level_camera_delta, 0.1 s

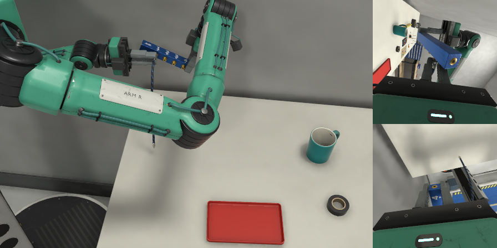R -2 946 1028, -41 91 -2, -12 -8 -99, 25. L -110 902 1012, 99 -3 -12, -2 -100 7, 12. Camera 1214, -1 77 64, 100 1 0

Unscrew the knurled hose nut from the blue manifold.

R498499500500500502475 L501502498495497463488
